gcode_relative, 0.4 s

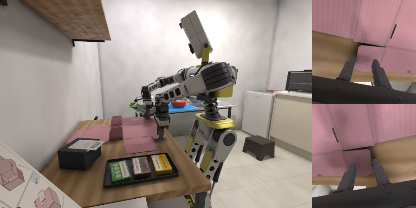R 369 -198 880, 0 24 -97, -1 -97 -24, 37. L 370 142 880, 0 -24 -97, 0 -97 24, 37. Base. Camera 574 879 1202, -24 -95 -20, -97 24 0

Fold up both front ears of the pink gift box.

T1 G91 G1 X0.1 Y21.5 Z23.8 A0.0 B0.0 C0.0 S36.1
T2 G91 G1 X-0.3 Y-21.6 Z24.5 A0.0 B0.0 C0.0 S36.0
